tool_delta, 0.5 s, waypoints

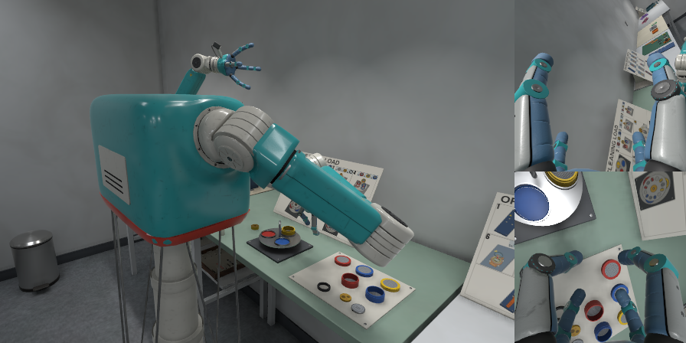R 194 401 882, 22 91 34, 91 -7 -40, 59, tips 0 -36 123, 36 0 123, 0 36 123, -36 0 123. L -29 -82 1180, 89 7 -46, -46 -5 -89, 126, tips 0 73 123, 73 0 123, 0 -73 123, -73 0 123. Base. Camera 532, 0 26 97, 100 0 0

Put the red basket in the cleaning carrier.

R392606549504454524499t500500500i500500500m500500500r500500500 L500500500500500500500 B500500500
